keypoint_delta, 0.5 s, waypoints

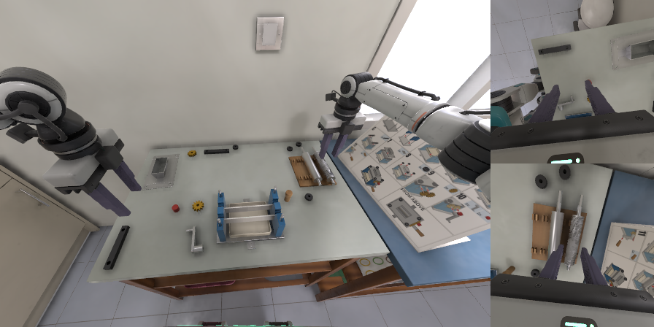R 326 435 473, 6 100 -1, 99 -6 11, 41. L -291 355 221, 0 100 0, -7 0 100, 60. Base. Head 0 46. Camera 532, 0 72 70, 100 0 0

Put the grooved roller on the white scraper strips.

R506567503501500506502499504 L500500500 B500500500 E499500
